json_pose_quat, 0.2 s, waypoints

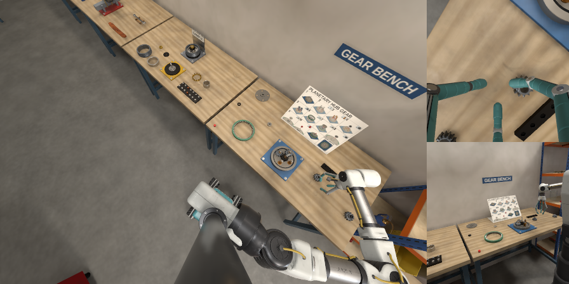R 516 -452 109, 0 0 -100, 100 -2 0, 42, tips 0 -28 199, 24 14 199, -24 14 199. Base. Camera 21 23 1124, 29 22 -93, 60 -80 -1
{"arm": {"position": [0.516, -0.452, 0.109], "rotation": [0.001, -0.715, -0.700, 0.000], "gripper": 0.042, "thumb": [0.000, -0.028, 0.199], "index": [0.024, 0.014, 0.199], "middle": [-0.024, 0.014, 0.199]}, "base": [0.000, 0.000, 0.000]}

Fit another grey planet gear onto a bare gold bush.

{"arm": {"position": [0.505, -0.525, 0.098], "rotation": [0.000, -0.730, -0.684, 0.000], "thumb": [0.000, -0.027, 0.199], "index": [0.024, 0.015, 0.199]}}
